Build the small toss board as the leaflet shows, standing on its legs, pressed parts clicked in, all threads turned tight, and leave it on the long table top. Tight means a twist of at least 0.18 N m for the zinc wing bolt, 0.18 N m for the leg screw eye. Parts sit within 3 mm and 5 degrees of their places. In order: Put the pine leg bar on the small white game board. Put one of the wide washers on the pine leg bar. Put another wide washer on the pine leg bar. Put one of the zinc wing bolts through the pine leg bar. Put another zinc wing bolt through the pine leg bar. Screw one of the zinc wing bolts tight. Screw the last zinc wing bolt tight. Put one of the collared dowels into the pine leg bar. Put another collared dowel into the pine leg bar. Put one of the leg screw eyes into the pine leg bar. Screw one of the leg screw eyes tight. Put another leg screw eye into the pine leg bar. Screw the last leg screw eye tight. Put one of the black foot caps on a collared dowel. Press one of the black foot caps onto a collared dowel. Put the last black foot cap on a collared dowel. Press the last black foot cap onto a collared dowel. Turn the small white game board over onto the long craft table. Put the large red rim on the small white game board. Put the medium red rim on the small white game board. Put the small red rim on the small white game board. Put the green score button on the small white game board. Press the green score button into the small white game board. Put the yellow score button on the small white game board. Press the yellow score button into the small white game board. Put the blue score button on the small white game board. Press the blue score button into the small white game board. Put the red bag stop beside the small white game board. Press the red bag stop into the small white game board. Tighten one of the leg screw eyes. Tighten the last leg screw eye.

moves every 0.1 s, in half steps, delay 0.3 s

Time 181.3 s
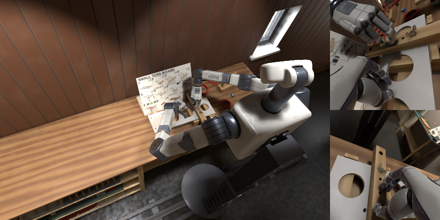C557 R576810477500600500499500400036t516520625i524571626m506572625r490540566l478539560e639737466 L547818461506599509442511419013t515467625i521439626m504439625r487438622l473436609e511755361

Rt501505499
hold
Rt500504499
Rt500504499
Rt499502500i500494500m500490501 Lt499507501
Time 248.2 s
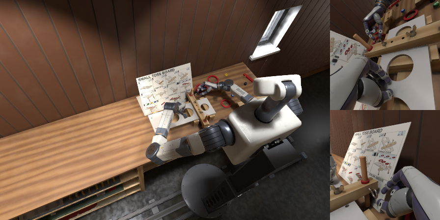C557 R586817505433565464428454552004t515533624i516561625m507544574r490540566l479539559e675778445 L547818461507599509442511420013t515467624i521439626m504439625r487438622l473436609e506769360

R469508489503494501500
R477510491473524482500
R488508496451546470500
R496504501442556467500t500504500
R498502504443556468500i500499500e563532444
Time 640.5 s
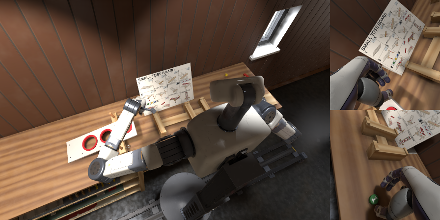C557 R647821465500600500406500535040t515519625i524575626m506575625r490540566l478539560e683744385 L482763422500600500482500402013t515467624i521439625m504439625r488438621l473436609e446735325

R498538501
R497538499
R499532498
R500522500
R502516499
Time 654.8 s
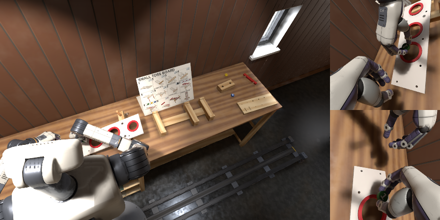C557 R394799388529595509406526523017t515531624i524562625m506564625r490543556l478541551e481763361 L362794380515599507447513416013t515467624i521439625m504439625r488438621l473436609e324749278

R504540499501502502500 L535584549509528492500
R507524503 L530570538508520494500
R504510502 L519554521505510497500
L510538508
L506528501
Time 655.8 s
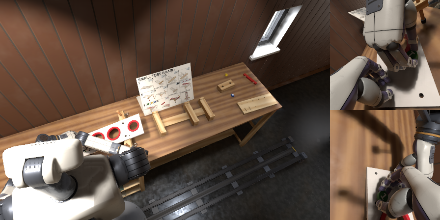C557 R393820384528596509406525524017t515531624i524562625m506564625r490543556l478541551e481766354 L376828398529595509425528440013t515467624i521439625m504439625r488438621l473436609e348757308

R500500500
Rt501516495m499492496 Lt500501500
hold
hold
R506504501501498502500 L502508499t499501500
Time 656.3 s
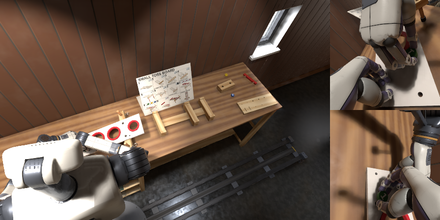C557 R393820383528596509406525524017t515531624i524562625m506564625r490543556l478541551e481766354 L377830398529595509425528440013t515467624i521439625m504439625r488438621l473436609e350757309

R511508502504498502500 L502510499
R515512504505498504500 L503512501m499500500
R516512506505498504500 Lt499501501i500499501
R512512504
R507512503501500502500 Lm500499500
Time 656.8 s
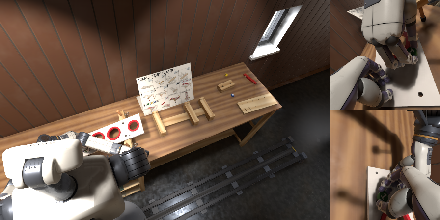C557 R394821384527596511406524523016t515531624i524561625m505564624r490543556l478541551e483766354 L377830398529595509425528440013t515467624i521439625m504439625r488438621l473436609e350757309

R503510505501500502500
R502508503
Lt498502500
Li500498500
hold
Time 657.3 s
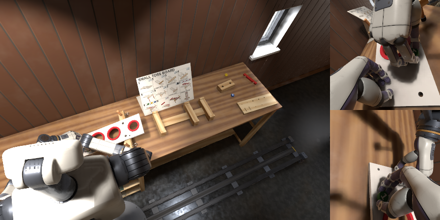C557 R396823384525596514405521523016t515531624i524561625m505564624r490543556l478541551e486767353 L377830398529595509425528440013t516467624i521440625m504438625r488438621l473436609e350757310

hold
Lt497502501
Rt500508498i499496499m501496499 Li500498501
Rt501500500i500499500m500499500
Rt500498500i500502500m500502500
Rt500496500i500504500m499504500
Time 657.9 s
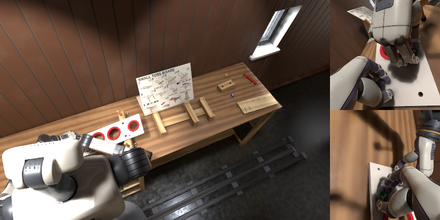C557 R396823384525596514405521523016t515531624i524561625m505564624r490543556l478541551e487767353 L377830398529595509425528440014t516467624i521439625m504438625r488438621l473436609e350757310

Rt500492500i500510500m500509500r500499502l500499502
Rt500492500i499510500m501509501r500497503l500499504 Lt497503500
Rt500495500i499506500m501504501r500498506l500499503
Rr500499504l501499505 Lt496503500
Rr500500503 Li500497501
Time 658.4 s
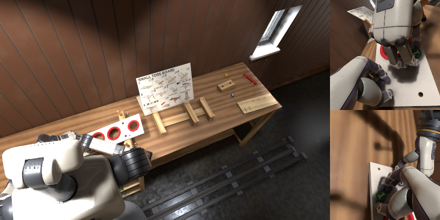C557 R396824384525596514405521523030t515524625i525569625m505571624r490542557l478541552e487767352 L377830398529595509425528440014t516467624i521439625m504438625r488438621l473436609e350757310

Rm501499500r500500502l501499504 Lt496502501
Rr500500502l500500502
Rr500500502
Rr500500502
Rr500500502
R499498503
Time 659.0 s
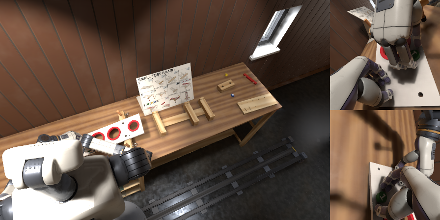C557 R396824384525596514405521523036t515521624i524572625m507572625r490540564l479539559e487767352 L377830398529595509425528440014t515467625i521439626m504438625r488438621l473436609e350757310

R499494503 Lt496503500i500497500
R495490503
R491486504 Lt496504500
R482488505
R473498510
R472508512
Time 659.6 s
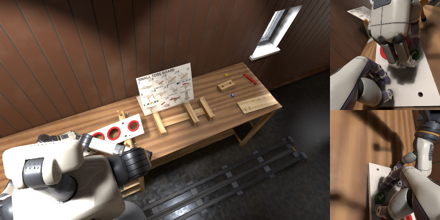C557 R396822384525596514405521523036t515521624i524572625m507572625r490540566l479539559e486767353 L377830398529595509425528440014t515467624i521438625m504438625r488438621l473436609e350757310

R478510510
R486506507 Lt495503501i501498501
hold
hold
L502514499
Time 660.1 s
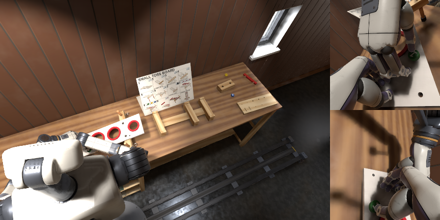C557 R390822386525596514405521523036t515521624i524572625m507572625r490540566l479539559e481766354 L377830398529595509425528440014t515468624i521438625m504438625r488438621l473436609e350757310

hold
Li500499501
hold
R501504504
R499504506 L502514499
hold
Li499498500
hold
Lt497503500
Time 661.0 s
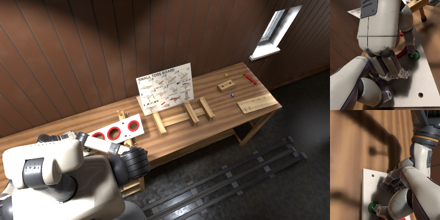C557 R390822386525596514405521523036t515521624i524572625m507572625r490540566l479539559e480766354 L377829398529595509425528440015t514468625i521439626m504438625r488438621l473436609e350757310

hold
R499506503
R500512500 Lt498503501
R500516500 Lt498502501
R499516503 Li501499500
R501518504 Lt499503501
R502520503t501503500 Lt499503501
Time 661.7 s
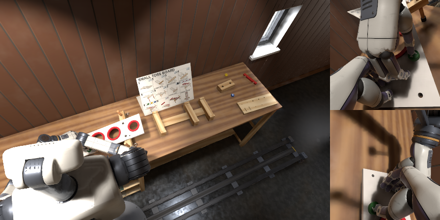C557 R390823386525596514405521523036t515521624i524572625m507572625r490540566l479539559e480766354 L377830398529595509425528440015t514468624i521439625m504438625r488438621l473436609e350757310

R504520502t502504500
R505520504t503506500 Li500501500
Rt504507500 Lt500504501
Rt504508500
Rt504509499
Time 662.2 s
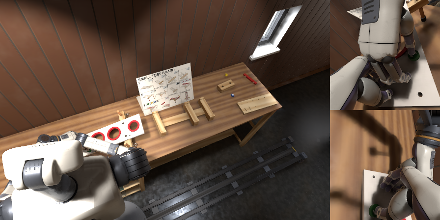C557 R389824386525596514405521523040t513517624i524572625m507572625r490540566l479539559e479766354 L377830398528595509425528440014t514467624i521438625m504438625r488438621l473436609e350757310

hold
Rt505510499 Lt500504500
R505516504t505511499 Lt500505500
R505510504
R504500502t505512499 Lt501504501
R500486500501500502500t505511499 Li499499500
R510470501500494500500t502505500
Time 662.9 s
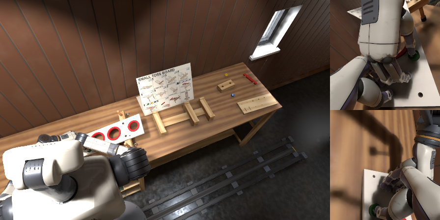C557 R389824386526596514405522523039t514518624i524572625m507572625r490540566l479539559e478766354 L377830398528595509425528440014t514468624i521439625m504438625r488438621l473436609e350757310

R533458502496486498500t498495501
R564456503491474497500t497493501
R590456503487462494500t497493500
R608456503484456494500 Li500499501
R612456503483454492500
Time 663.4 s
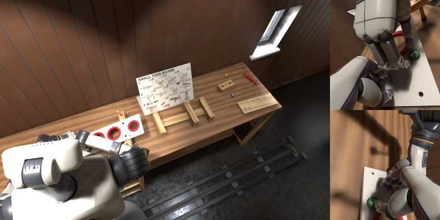C557 R394817386526596514404523517031t517526624i524572625m507572625r490540566l479539559e482765356 L377830399529595509425528440014t515468624i521439625m504438625r488438621l473436609e350757310

R609456502483452492500 Lt500503502
R609454502483452492500
R610454504483452492500
R612456503482454491500 Li501499500
R612456503482454491500
